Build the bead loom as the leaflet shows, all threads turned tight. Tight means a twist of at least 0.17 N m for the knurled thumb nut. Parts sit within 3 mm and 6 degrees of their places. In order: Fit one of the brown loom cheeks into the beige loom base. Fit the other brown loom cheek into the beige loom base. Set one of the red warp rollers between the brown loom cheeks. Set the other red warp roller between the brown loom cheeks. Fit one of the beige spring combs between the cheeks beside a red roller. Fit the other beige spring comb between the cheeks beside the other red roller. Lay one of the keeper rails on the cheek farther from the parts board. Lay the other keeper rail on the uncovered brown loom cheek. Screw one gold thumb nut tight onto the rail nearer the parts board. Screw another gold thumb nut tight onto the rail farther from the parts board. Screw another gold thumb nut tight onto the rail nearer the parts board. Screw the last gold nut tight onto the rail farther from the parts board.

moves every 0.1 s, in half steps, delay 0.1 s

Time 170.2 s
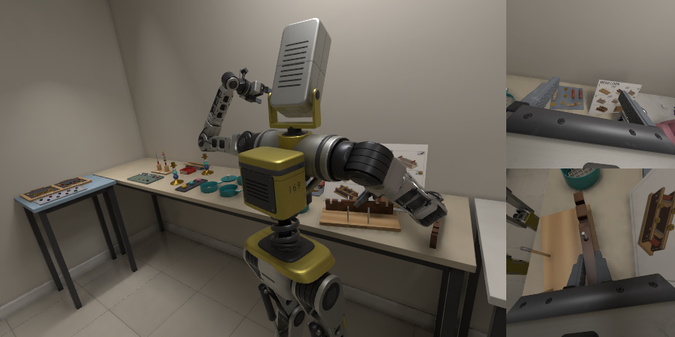C518 R594636507441578522535499594018e614601424 L514518559572543555566482427110e440557542

hold
R500500500500500500511
hold
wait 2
R500490500
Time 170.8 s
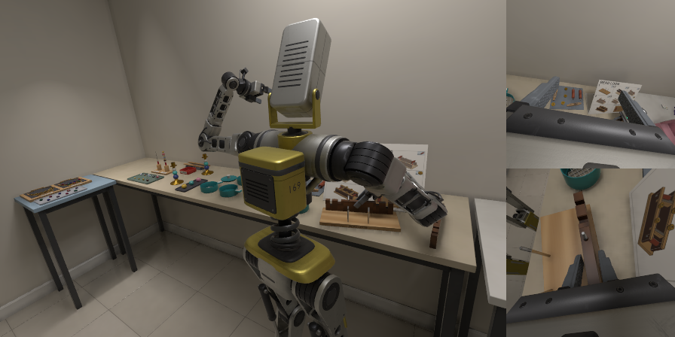C518 R594636507441578522535499594029e614601424 L514518559572543555566482427110e440557542

R500470500
R502446498500502498500e508490502
R507426495500506500500
R517424487500516500505
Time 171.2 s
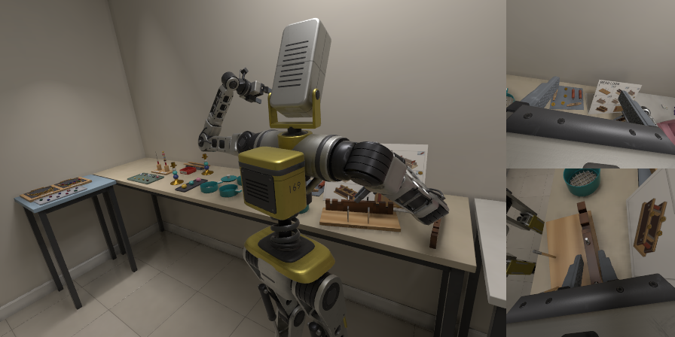C518 R595626507442578524537499593029e616599424 L514518559572543555566482427110e440557542

R531438478500530500500
R543454468500542500500
R550464463500548502500
R555472458500552502500
